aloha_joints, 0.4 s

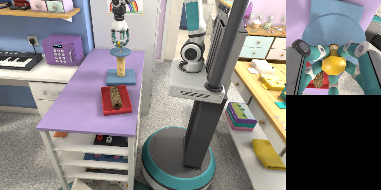R joints 11 6 110 0 64 -166, 509 -90 1059, 0 0 -100, -90 44 0, 33, tips 0 -24 146, 23 -7 146, 14 20 146, -14 20 146, -22 -7 145. Torso joints 641. Base. Camera 153 1020 1505, 14 -80 -59, -98 -20 4
[0.198, 0.110, 1.919, -0.001, 1.113, -2.889, 0.21, 0.000, -0.024, 0.146, 0.023, -0.007, 0.146, 0.014, 0.020, 0.146, -0.014, 0.020, 0.146, -0.022, -0.007, 0.145, 0.641, 0.000, 0.000, 0.000]

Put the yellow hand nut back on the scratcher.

[0.200, 0.113, 1.924, -0.002, 1.105, -2.891, 0.11, 0.000, -0.007, 0.137, -0.001, 0.001, 0.132, 0.001, -0.002, 0.132, 0.000, -0.001, 0.132, 0.000, 0.001, 0.131, 0.641, 0.000, 0.000, 0.000]
